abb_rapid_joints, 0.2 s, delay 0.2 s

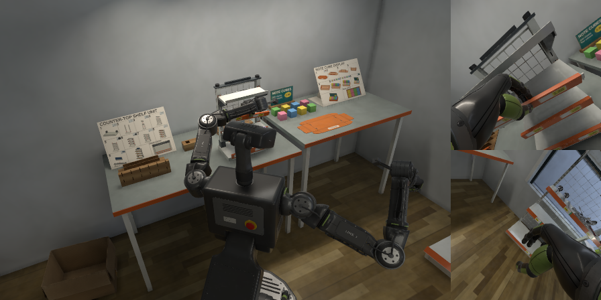R joints 143 113 -96 114 68 -99 21, 290 -581 937, 7 -5 -100, 86 -50 8, 42, tips 15 18 124, 24 75 125, 6 75 125, -10 40 66, -21 39 59. L joints 115 16 -102 65 51 -93 86, 673 190 1027, 32 28 -91, -66 -63 -42, 6, tips 15 -36 124, 24 -57 125, 7 -57 125, -10 -43 57, -22 -42 51. Torso joints 239. Base. Camera -837 -321 1798, 77 35 -53, 37 -93 -7
T_ROB_R: MoveAbsJ [142.6,113.2,-96.5,114.5,67.6,-99.1,21.5], vmax, fine, tool0;
T_ROB_R: g_MoveTo 42.0;
T_ROB_R: Set_thumb [14.6,18.2,124.2];
T_ROB_R: Set_index [23.8,75.1,125.3];
T_ROB_R: Set_middle [5.9,75.2,125.1];
T_ROB_R: Set_ring [-9.8,40.1,65.7];
T_ROB_R: Set_little [-21.1,39.5,59.1];
T_ROB_L: MoveAbsJ [114.6,15.7,-102.0,65.0,51.3,-93.4,86.3], vmax, fine, tool0;
T_ROB_L: g_MoveTo 6.0;
T_ROB_L: Set_thumb [15.2,-35.7,124.4];
T_ROB_L: Set_index [24.0,-56.8,125.3];
T_ROB_L: Set_middle [6.6,-56.7,125.5];
T_ROB_L: Set_ring [-10.0,-42.6,57.0];
T_ROB_L: Set_little [-22.1,-41.8,51.4];
Set_torso [239.3];
Set_base [0.0,0.0,0.0];

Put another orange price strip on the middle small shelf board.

T_ROB_R: Set_thumb [14.7,17.6,124.2];
T_ROB_R: Set_middle [5.6,76.0,125.1];
T_ROB_R: Set_ring [-9.8,40.4,65.8];
T_ROB_R: Set_little [-20.9,39.5,59.2];
T_ROB_L: MoveAbsJ [114.3,16.6,-102.3,66.1,49.4,-92.0,88.0], vmax, fine, tool0;
T_ROB_L: g_MoveTo 0.0;
T_ROB_L: Set_thumb [16.0,-42.7,122.0];
T_ROB_L: Set_index [22.8,-52.0,124.0];
T_ROB_L: Set_middle [6.4,-53.5,124.2];
T_ROB_L: Set_ring [-10.1,-42.7,57.1];
T_ROB_L: Set_little [-21.8,-41.8,51.4];
Set_base [0.1,-0.1,0.0];
